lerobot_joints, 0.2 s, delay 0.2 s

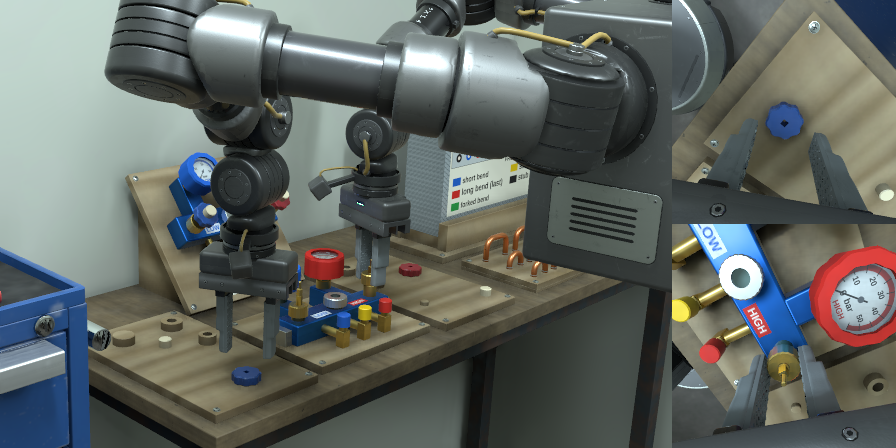R joints 102 3 -120 104 -59 5 -59, 460 -49 63, 0 0 -100, 93 -37 0, 26. L joints 100 32 -121 116 -63 -3 100, 454 239 49, 0 0 -100, 94 33 0, 45. Torso joints 676. Base. Camera -340 1237 595, 53 -79 -29, -82 -57 4
{"right_j1.pos": 102.4, "right_j2.pos": 2.9, "right_j3.pos": -120.0, "right_j4.pos": 104.0, "right_j5.pos": -58.7, "right_j6.pos": 5.3, "right_j7.pos": -58.8, "right_grip.pos": 23, "left_j1.pos": 100.0, "left_j2.pos": 32.4, "left_j3.pos": -121.2, "left_j4.pos": 116.5, "left_j5.pos": -63.0, "left_j6.pos": -3.5, "left_j7.pos": 100.2, "left_grip.pos": 41, "t1.pos": 676.1, "forward.pos": 0.0, "left.pos": 0.0, "turn_left.pos": 0.0}

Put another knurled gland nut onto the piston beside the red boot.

{"right_j1.pos": 101.1, "right_j2.pos": 2.7, "right_j3.pos": -120.6, "right_j4.pos": 103.2, "right_j5.pos": -58.3, "right_j6.pos": 4.3, "right_j7.pos": -59.4, "right_grip.pos": 14, "left_j1.pos": 100.0, "left_j2.pos": 32.4, "left_j3.pos": -121.2, "left_j4.pos": 116.4, "left_j5.pos": -63.0, "left_j6.pos": -3.4, "left_j7.pos": 100.1, "left_grip.pos": 41, "t1.pos": 676.1, "forward.pos": 0.1, "left.pos": 0.0, "turn_left.pos": 0.0}
